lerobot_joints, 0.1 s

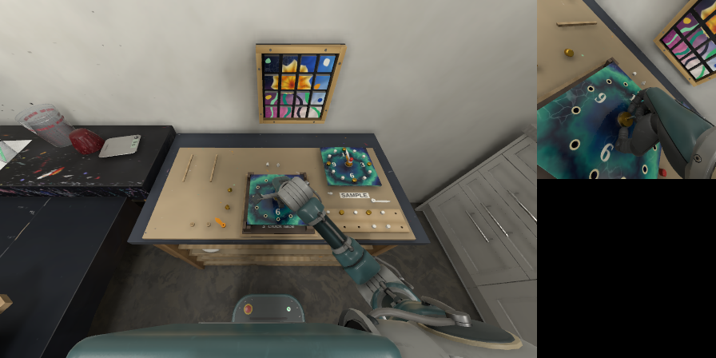R joints 15 22 -37 117 7 -82 34, 473 -40 854, 1 0 -100, 98 17 1, 19, tips 17 23 107, 17 70 108, 6 43 74, -10 40 66, -22 39 59. Torso joints 743. Base. Head 0 54. Camera 126 -3 1454, 59 0 -81, 0 -100 0
{"j1.pos": 14.7, "j2.pos": 22.4, "j3.pos": -36.9, "j4.pos": 117.4, "j5.pos": 7.4, "j6.pos": -82.3, "j7.pos": 33.6, "grip.pos": 19, "thumb_x.pos": 17.1, "thumb_y.pos": 23.2, "thumb_z.pos": 106.5, "index_x.pos": 16.7, "index_y.pos": 70.4, "index_z.pos": 108.2, "middle_x.pos": 6.4, "middle_y.pos": 43.5, "middle_z.pos": 74.3, "ring_x.pos": -9.6, "ring_y.pos": 40.1, "ring_z.pos": 65.9, "little_x.pos": -21.6, "little_y.pos": 38.8, "little_z.pos": 59.4, "t1.pos": 742.6, "forward.pos": 0.0, "left.pos": 0.0, "turn_left.pos": 0.0, "pan.pos": -0.1, "tilt.pos": 53.9}

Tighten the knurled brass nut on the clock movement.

{"j1.pos": 14.7, "j2.pos": 22.2, "j3.pos": -36.9, "j4.pos": 117.5, "j5.pos": 7.1, "j6.pos": -82.7, "j7.pos": 33.9, "grip.pos": 11, "thumb_x.pos": 18.1, "thumb_y.pos": 28.2, "thumb_z.pos": 106.5, "index_x.pos": 17.7, "index_y.pos": 64.4, "index_z.pos": 108.2, "middle_x.pos": 6.4, "middle_y.pos": 43.5, "middle_z.pos": 74.4, "ring_x.pos": -9.7, "ring_y.pos": 40.2, "ring_z.pos": 65.7, "little_x.pos": -20.7, "little_y.pos": 38.6, "little_z.pos": 59.1, "t1.pos": 742.6, "forward.pos": 0.0, "left.pos": 0.1, "turn_left.pos": 0.0, "pan.pos": 0.0, "tilt.pos": 53.9}
